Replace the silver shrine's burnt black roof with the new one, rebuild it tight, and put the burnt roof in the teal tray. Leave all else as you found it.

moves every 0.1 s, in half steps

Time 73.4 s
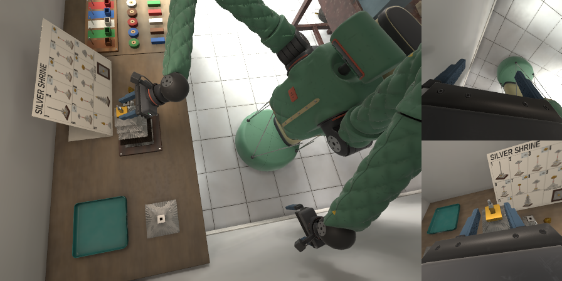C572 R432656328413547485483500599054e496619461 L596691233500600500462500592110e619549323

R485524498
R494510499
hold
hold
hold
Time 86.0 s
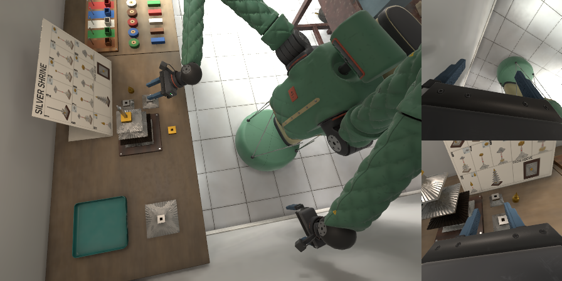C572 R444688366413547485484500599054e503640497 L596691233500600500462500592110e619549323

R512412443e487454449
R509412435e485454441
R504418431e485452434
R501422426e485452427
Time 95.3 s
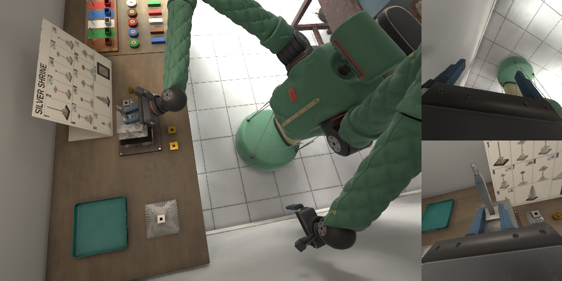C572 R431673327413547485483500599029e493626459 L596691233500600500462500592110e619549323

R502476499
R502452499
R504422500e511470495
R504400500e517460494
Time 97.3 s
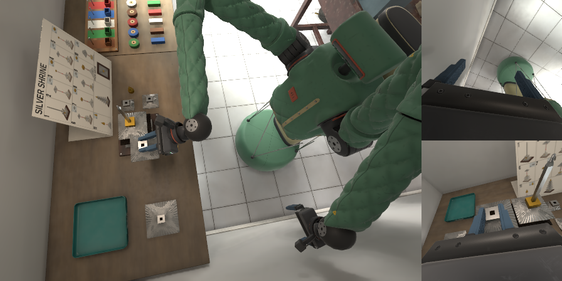C572 R452663297413547485483500599029e495614431 L596691233500600500462500592110e619549323

R555588475e483536450
R559592473e484538444
R553590476e485542446
R553592479e485544446
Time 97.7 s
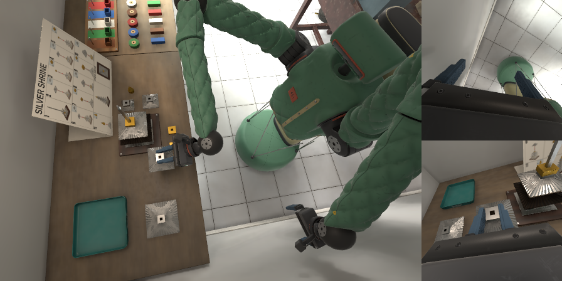C572 R464684292413547485483500599029e492620420 L596691233500600500462500592110e619550323

R549592484e485548446
R548596486e484550448
R534588490e486552455
R523582495e487552464
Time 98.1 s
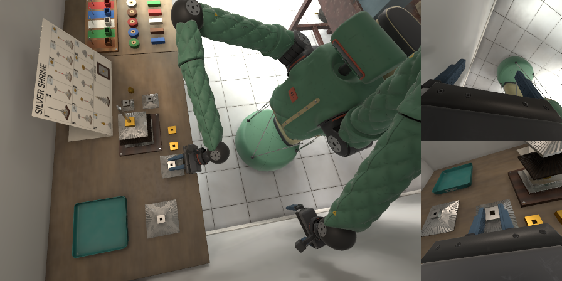C572 R472704289413547485483500599029e489629410 L596691233500600500462500592110e619549323

R511564498e489544474
R506548501
R501522502
hold
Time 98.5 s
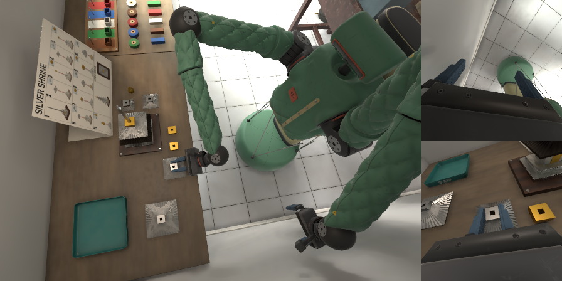C572 R473713289413547485483500599029e488635407 L596691233500600500462500592110e619549323

hold
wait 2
R501498502500500500525
hold
hold
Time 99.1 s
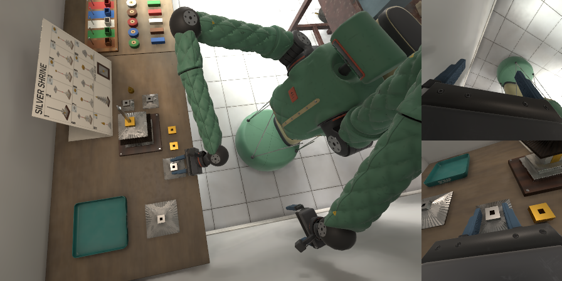C572 R473713289413547485483500599054e488636407 L596691233500600500462500592110e619549323

hold
R504486502
R509468504
R510444513
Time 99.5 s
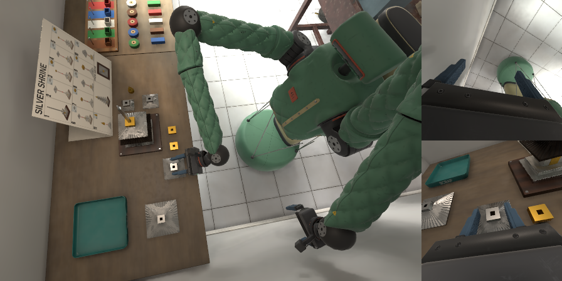C572 R474710289413547485483500599054e488634408 L596691233500600500462500592110e619549323

R503422527e509462537
R485414545e508456559
R468418558e506464577
R454424569e504474589
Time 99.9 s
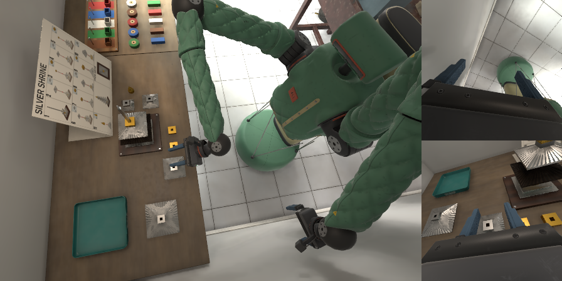C572 R471694297413547485483500599054e490625420 L597691233500600500462500592110e619549323

R447432573e506482593
R443438571e507488590
R437440573e508492592
R434444572e509498586
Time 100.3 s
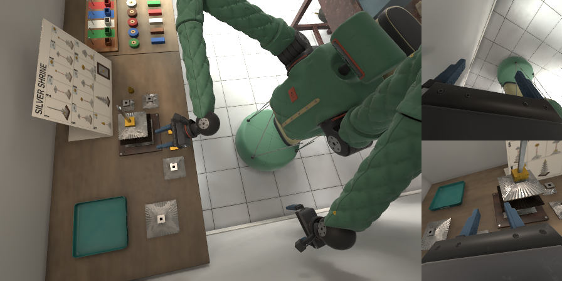C572 R459681312413547485483500599054e492620441 L596691233500600500462500592110e619549323

R431448571e510502584
R429456563e509508570
R423468555e504514556
R428494536e497522533
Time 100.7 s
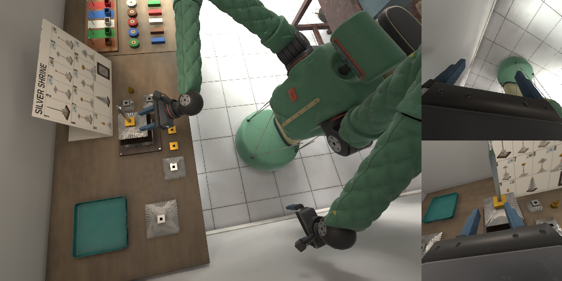C572 R445673324413547485483500599054e495621457 L596691233500600500462500592110e619549323

R441522515
R455540500
R469540496
R482526497
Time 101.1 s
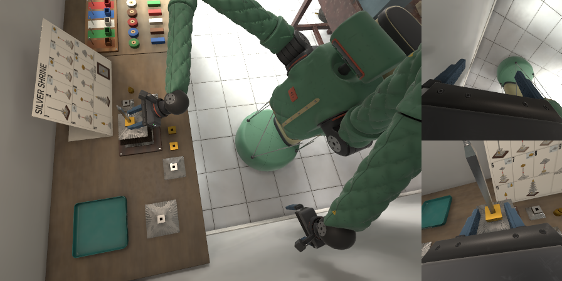C572 R432679328413547485483500599054e492626458 L596691233500600500462500592110e619549323

R494510499
hold
hold
hold
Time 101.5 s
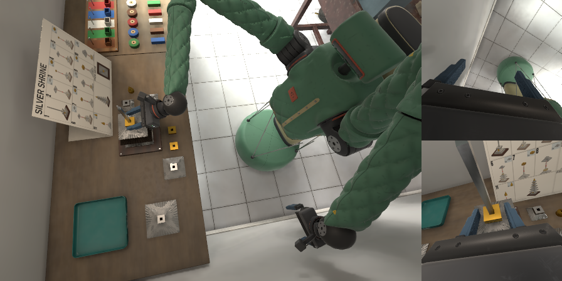C572 R431681328413547485483500599054e492627458 L596691234500600500462500592110e619549323

hold
R502498499500500500460
R503496498500500500460
R503496498500500500460
R502496499500500500460
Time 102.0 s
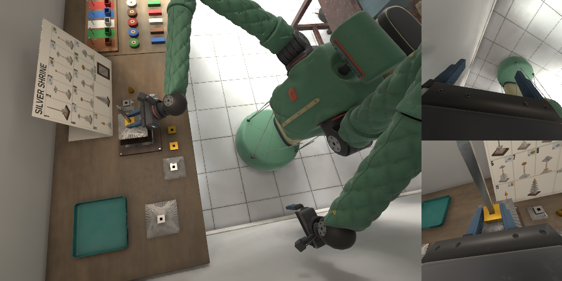C572 R431681327413547485483500599035e492627458 L596691233500600500462500592110e619549323

R502496499501500502490
R502496499501500502490
R503494498500500500490
R503476498e503490493
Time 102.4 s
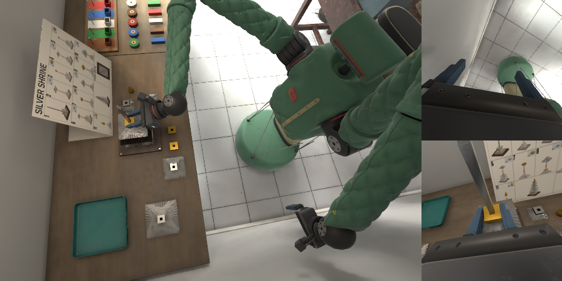C572 R431681327413547485483500599035e492627458 L596691233500600500462500592110e619549323

R503452498e507480496
R503420498e512472497
R502402499e516466499
R502390499e518462498
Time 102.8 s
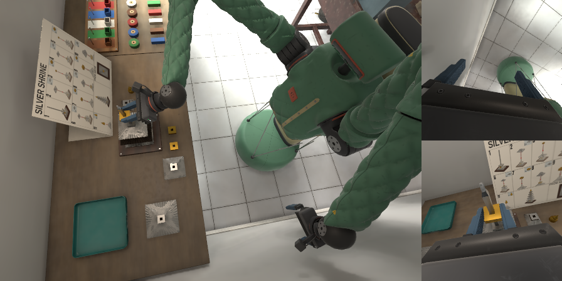C572 R431664327413547485483500599035e495620459 L596691233500600500462500592110e619550323

R502386499e517464497
R503384498e518462496
R506388501e518464496
R515402509e518470503
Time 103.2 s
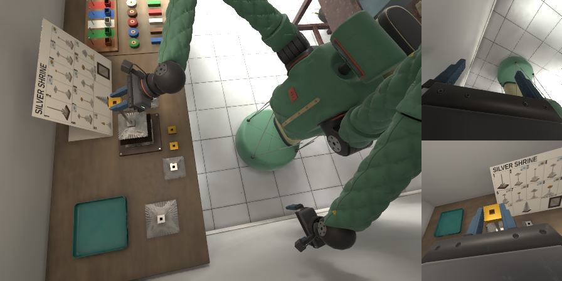C572 R431640328413547485483500599035e500611460 L596691233500600500462500592110e619549323

R529432520e516480514
R543478532e511496526
R555520539e504510537
R555560543e498526539
